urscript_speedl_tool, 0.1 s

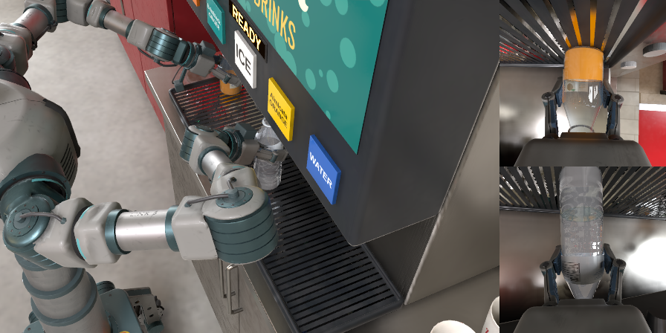R 51 918 899, 66 54 52, -62 0 78, 61. L -40 979 1229, 78 59 24, -29 0 96, 57. Base. Camera 1053, 0 74 67, 100 0 0

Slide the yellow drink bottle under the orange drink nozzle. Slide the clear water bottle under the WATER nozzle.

speedl(in_tool([-0.025, 0.000, -0.015, 0.00, 0.00, 0.00]), a=5) # right
rq_move(103) # right
speedl(in_tool([-0.024, 0.000, -0.016, 0.00, 0.00, 0.00]), a=5) # left
rq_move(114) # left
set_base([0.000, 0.000, 0.00])
